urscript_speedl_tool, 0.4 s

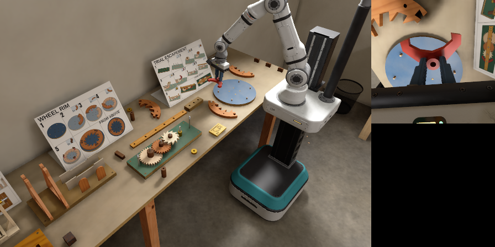R 205 993 1509, 0 100 1, -63 0 77, 23. Base. Camera 1113, 0 67 74, 100 0 0

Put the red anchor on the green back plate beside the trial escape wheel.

speedl(in_tool([0.177, -0.134, -0.021, -0.01, 0.00, -0.11]), a=5)
rq_move(255)
set_base([0.000, 0.000, 0.000])
